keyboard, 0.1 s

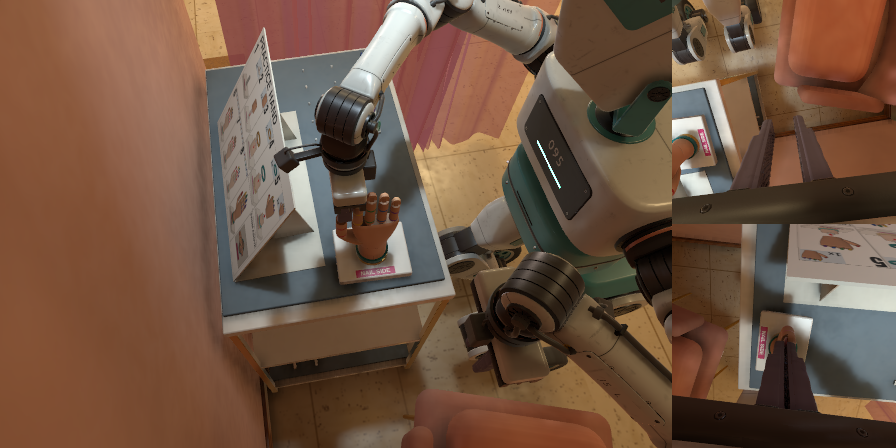R 5 760 413, 0 100 0, -12 0 99, 2. L 196 722 163, 1 100 0, 14 -1 -99, 25. Base. Camera 1742, -1 89 46, 100 1 0

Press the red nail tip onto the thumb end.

R> d1 f3 x1
